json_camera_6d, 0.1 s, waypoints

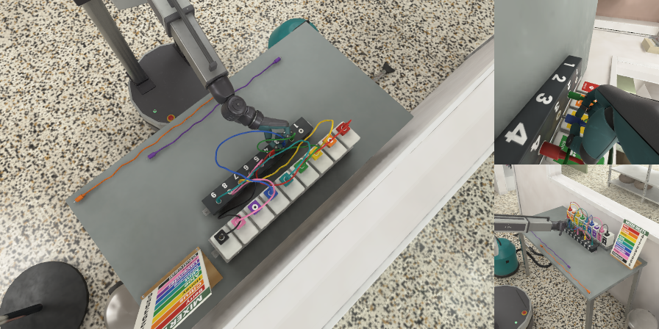R 134 -64 931, 43 86 29, 86 -48 16, 0, tips 17 35 105, 20 59 104, 7 32 70, -8 29 64, -17 31 56. Base. Camera 948, 2 -27 -96
{"arm": {"position": [0.134, -0.064, 0.931], "rotation": [-0.276, -0.187, 0.943, 0.862, -0.482, 0.157], "gripper": 0.000, "thumb": [0.017, 0.035, 0.105], "index": [0.020, 0.059, 0.104], "middle": [0.007, 0.032, 0.070], "ring": [-0.008, 0.029, 0.064], "little": [-0.017, 0.031, 0.056]}, "base": [0.000, 0.000, 0.000]}

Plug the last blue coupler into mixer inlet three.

{"arm": {"position": [0.133, -0.064, 0.930], "rotation": [-0.279, -0.192, 0.941, 0.862, -0.482, 0.157], "gripper": 0.000, "thumb": [0.019, 0.044, 0.099], "index": [0.021, 0.051, 0.100], "middle": [0.007, 0.033, 0.070], "ring": [-0.009, 0.029, 0.063], "little": [-0.016, 0.031, 0.058]}, "base": [0.000, 0.000, 0.000]}
